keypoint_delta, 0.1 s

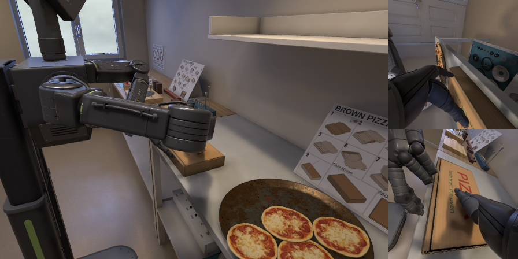R -16 468 805, -18 98 -13, 4 14 99, 24, tips 47 87 62, 23 120 82, 7 128 86, -15 124 79, -34 104 70. L -102 447 838, 63 71 32, -40 -5 92, 81, tips 8 12 102, 20 -89 104, 14 -100 103, -8 -34 55, -18 -32 50. Base. Camera 1380, 0 40 92, 100 0 0

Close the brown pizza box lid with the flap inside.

R501506503500498498500499488t500501500i499500500m499500498r500498503l500500500 L491488498498506496503496497t505499501i499501500m492510502r500500500l500500500 B500500500
